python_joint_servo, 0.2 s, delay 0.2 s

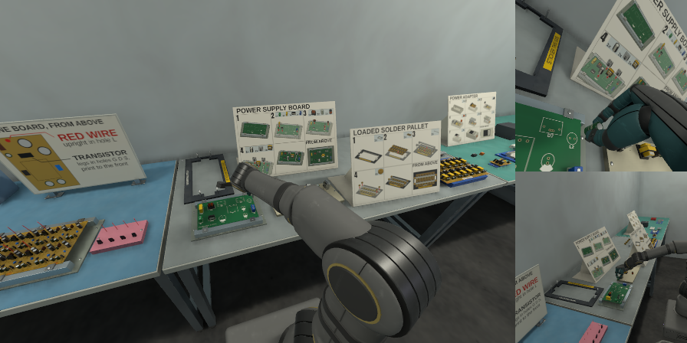R joints -59 -6 -43 114 -48 42 73, 497 36 80, 15 1 -99, 87 -48 13, 2, tips 13 30 105, 13 50 106, 6 37 55. Torso joints 341. Base. Camera 23 136 528, 78 -21 -59, -26 -97 0
arm.servo_j([-1.029, -0.102, -0.758, 1.992, -0.833, 0.733, 1.275])
arm.gripper.move(0.002)
arm.move_thumb(0.013, 0.030, 0.105)
arm.move_index(0.013, 0.050, 0.106)
arm.move_middle(0.006, 0.037, 0.055)
torso.move(0.341)
base.move(0.000, 0.000, 0.000)

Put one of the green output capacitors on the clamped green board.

arm.servo_j([-1.061, 0.081, -0.697, 1.861, -0.638, 1.021, 1.432])
arm.gripper.move(0.000)
arm.move_thumb(0.014, 0.038, 0.103)
arm.move_index(0.014, 0.042, 0.103)
arm.move_middle(0.005, 0.037, 0.054)
